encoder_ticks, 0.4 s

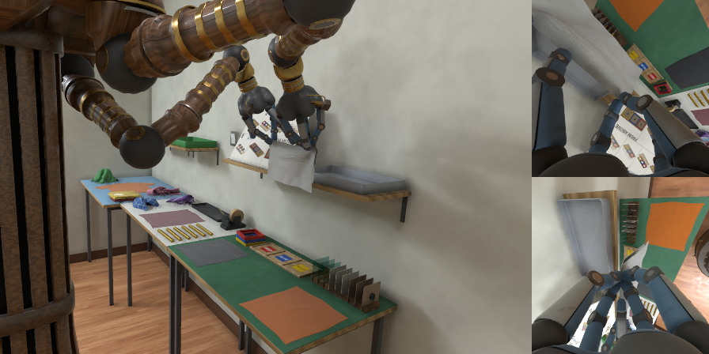R joints 81 101 -83 139 77 -66 -67, 590 -313 547, 52 10 -85, -59 76 -27, 0, tips 0 -8 179, 15 3 177, 2 7 180, -10 1 178. L joints -86 62 56 118 -63 -102 -18, 606 -126 547, 51 -6 -86, -85 8 -51, 0, tips 0 11 182, 116 0 177, 0 -7 182, -115 0 177. Torso joints 461. Base. Camera -209 -1042 627, 65 74 -17, 76 -65 5
2965,3197,1102,3631,2921,1296,1288,0,0,-8,179,15,3,177,2,7,180,-10,1,178,1067,2754,2688,3388,1330,891,1848,0,0,11,182,116,0,177,0,-7,182,-115,0,177,461,0,0,2048

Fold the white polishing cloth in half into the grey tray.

2999,3206,1146,3568,2987,1306,1186,0,0,17,162,-17,0,155,0,-28,151,24,0,153,1091,2807,2653,3303,1307,911,1886,0,0,-20,161,116,0,177,0,33,152,-115,0,177,461,0,0,2048
